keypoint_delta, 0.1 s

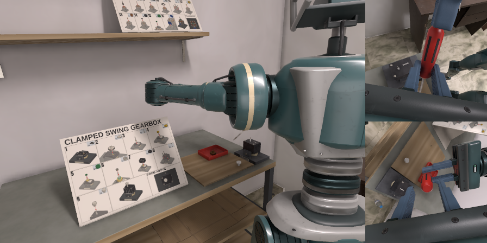R 355 270 942, -71 71 3, -71 -71 3, 44. L 293 324 946, 70 71 -2, -4 1 -100, 21. Base. Camera 530, -2 30 95, 100 6 0

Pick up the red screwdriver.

R480519506496496500503503499 L499501500501498522500499479 B500500500
